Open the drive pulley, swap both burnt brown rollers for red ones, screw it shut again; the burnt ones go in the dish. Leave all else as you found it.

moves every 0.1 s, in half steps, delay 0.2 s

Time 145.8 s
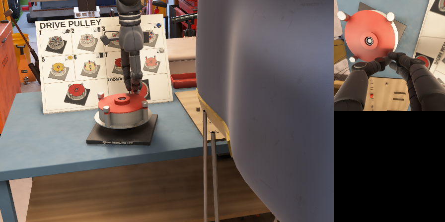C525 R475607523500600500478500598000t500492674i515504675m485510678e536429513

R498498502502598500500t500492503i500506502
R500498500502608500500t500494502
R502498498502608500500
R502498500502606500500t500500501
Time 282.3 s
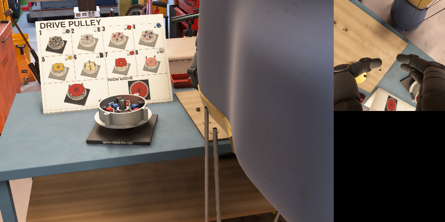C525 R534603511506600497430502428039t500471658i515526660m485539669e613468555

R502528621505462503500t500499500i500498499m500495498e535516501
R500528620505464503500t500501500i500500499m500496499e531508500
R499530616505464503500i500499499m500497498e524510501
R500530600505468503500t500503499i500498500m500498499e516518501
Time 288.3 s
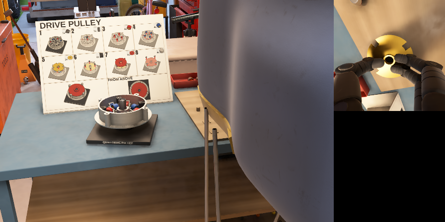C525 R541627561501599510481510402018t500477659i515520660m485514659e628481556

R498494498
hold
hold
R498490498
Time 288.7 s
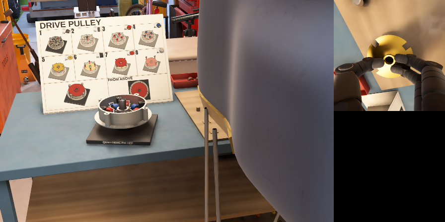C525 R540626561502599510481511402018t500477659i515520660m485514659e628480556

R498480498
R499466496
R497454493
R492450478500502500500
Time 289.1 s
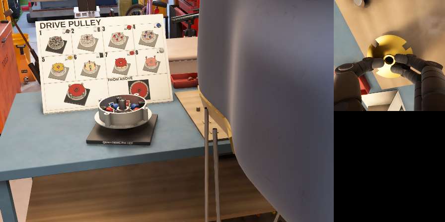C525 R541625561502599510481511402018t500477659i515520660m485514659e628479556

R486454456500504500500e495472497
R479456432500506500500e480476498
R471458412500506500500i500489494m500494497e465482499
R468462398500508498500e457486501
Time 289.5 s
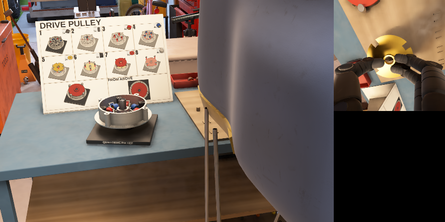C525 R539616557502599510479511403018t500477659i515520660m485514659e629473555

R467464391500508498500e449484500
R463464392498508500500e441486498
R458464396498508500500e433488497
R444466401498510500500e416488493
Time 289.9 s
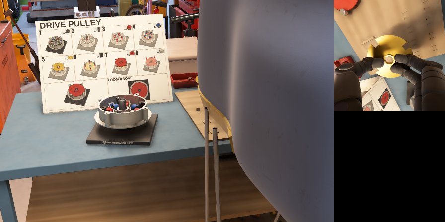C525 R533608537502599511474511404018t500477659i515520660m485514659e619469555

R431472407498510498500e400492490
R413476423498510498500e393496486
R402482439500510500500e393502483
R392488460500510500500e398504479
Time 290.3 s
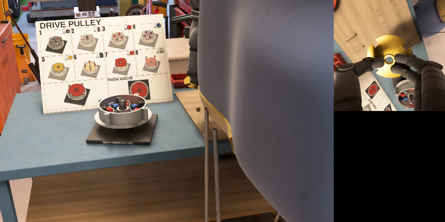C525 R522601516503599510468511406018t500477659i515520660m485513659e601466554

R387492475500510500500e403508476
R384496489500510500500e404498470
R384498497500510502500e402474460
R385500503500508502500e406482459
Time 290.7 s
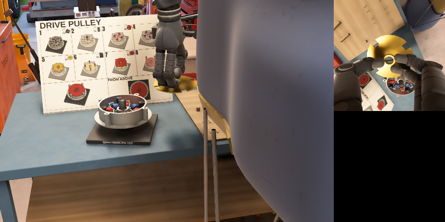C525 R500599507505599510461511409018t500477659i515520660m485513659e577466549

R389506504502508502500e417510465
R406518501502506502500e430528472
R431528500500504502500e447534479
R459530502i500489493m500495498e469532490
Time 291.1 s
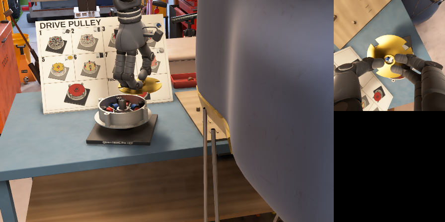C525 R476601507506599509454511412018t500477659i515520660m485513659e556464540

R484524499502502502500e486524497
R498512500
R503504496
hold
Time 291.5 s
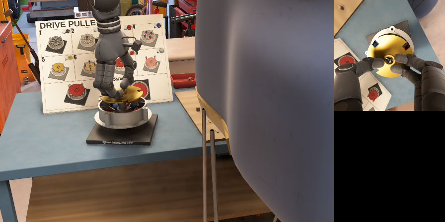C525 R465607508506599509452510413018t500477659i515520660m485513660e548470537

Rt500513494i500485493m500495499
hold
hold
hold
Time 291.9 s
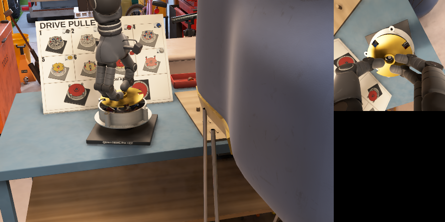C525 R466608508505599509452511413016t500477659i515521660m485511659e548470537

R500498500496500501500
R500502502491500504500
R501504504491502506500
R500506502493502505500
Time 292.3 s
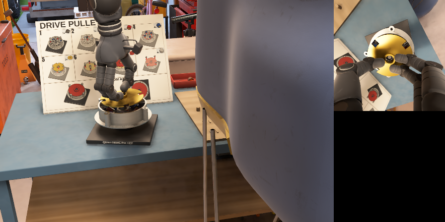C525 R466608508505600508452509413016t500478660i515521660m485511660e548471538

R500506498
R498506498
R498506498
R498508498
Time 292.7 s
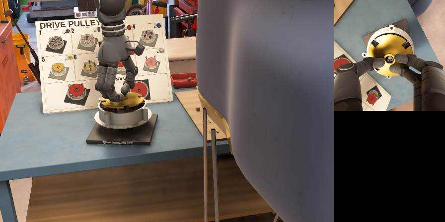C525 R466610509502600503451503413016t500478660i515521660m485511660e553474541

R500508498
R500506498
R500502498
hold
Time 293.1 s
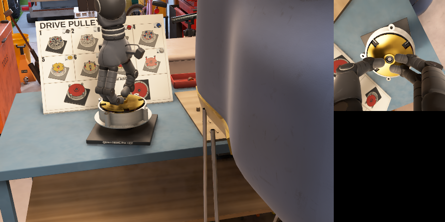C525 R466612509502600503451503413016t500478660i515521660m485511660e552476541

hold
Rt500513491m500497498
R498498500
R498498502
R498498500
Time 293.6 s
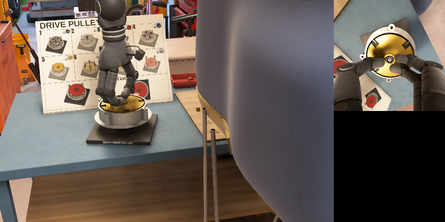C525 R466613509502600503451503413016t500478660i515521660m485511660e552476541

R496498497
R497498495
R499498494
R501498494
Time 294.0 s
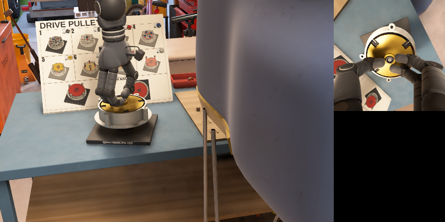C525 R465613509502600503451503413016t500478660i515521661m485511660e552476541

R505498497
R504498499
R502500502
hold
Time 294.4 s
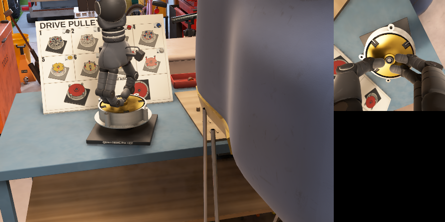C525 R466613508502600503451503413016t500478659i515521661m485511660e552476541

R498498502
R496498499i500483491m500497500
R495498497
R497498495
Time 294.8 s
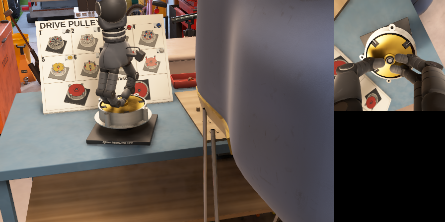C525 R466614509502600503451503413016t500478659i515522661m485512660e552477541

R499498494
R501498494
R503498495
R504498499
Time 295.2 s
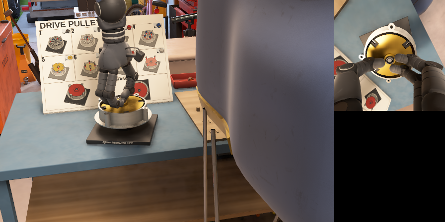C525 R465614509502600503451503413016t500478659i515522661m485511661e552477541

R502498500
hold
R498498500
R498498498
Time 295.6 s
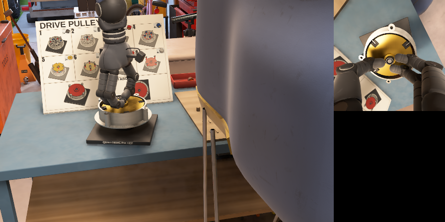C525 R466614509502600503451503413016t500478659i515522661m485511661e552477541

hold
hold
hold
R498498498
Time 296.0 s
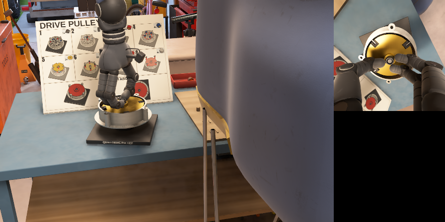C525 R466615509502600503451503413016t500478659i515522661m485511661e552478541

R498502498t500512493i500483490
R500504498
R500506498e498506500
R500504498e498506500
R498504498e498506500
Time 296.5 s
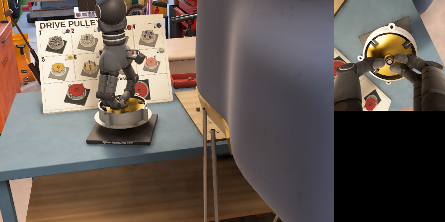C525 R466616509502600503451503413016t500478659i515522661m485511661e552478541

R498496498
hold
hold
hold
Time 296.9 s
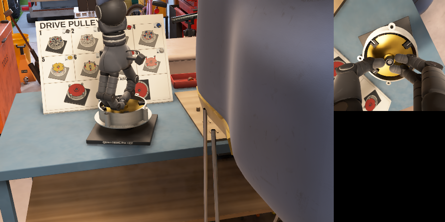C525 R466616509502600503451503413016t500478660i515521661m485511661e552478541

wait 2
R500498498t500507496i500490495m500499499
Rt500501500i500499500m500499500
Rt500499500i500501500m500501500
Rt500497500i500503500m500503500
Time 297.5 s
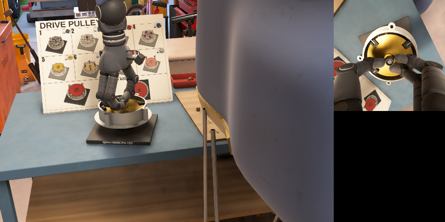C525 R466616509502600503451503413016t500478660i515521661m485511661e552478541

Rt500495500i500505500m500505500
Rt500493500i500507500m500511500
Rt500488500i500514504m500521500
Rt500491500i500510500
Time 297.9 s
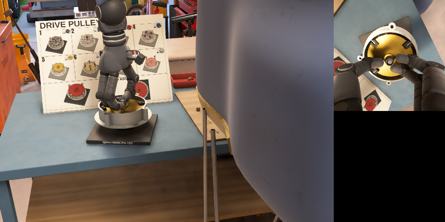C525 R466616509502600503451503413023t500474660i515525661m485514661e552478541

Rt500495500i500504498
Rt500499499m500504499
Ri500499499
hold
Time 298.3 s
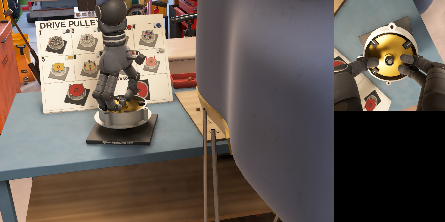C525 R466616509502600503451503413047t500464659i515534660m485533660e552478541

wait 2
R499492496
R499482496
R500468498
R500454498
R502446500
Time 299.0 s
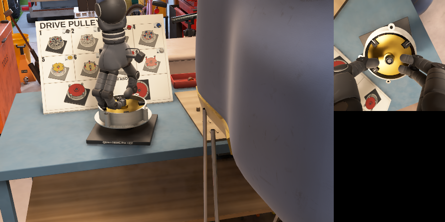C525 R466614508502600503451503413047t500464659i515534660m485533660e552477541

R506448501
R524458505500502500500
R551470512498506500500e553478521
R581478522498508500500e578480530
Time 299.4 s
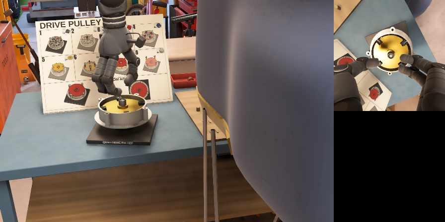C525 R467603509501600503451504413047t500464659i515534660m485534660e555471541

R604486531498510500500e601486537
R617490536500510500500e615490537
R623492537500512500500e623496535
R623494537498512500500e627496530
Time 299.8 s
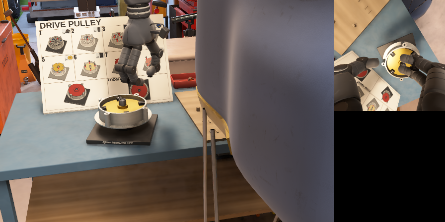C525 R485600515501600502446503416047t500464659i515534660m485534660e571466547

R621496539498512498500e626496523
R618498542498512498500e622494514
R616502544498512498500
R614504550500512500500
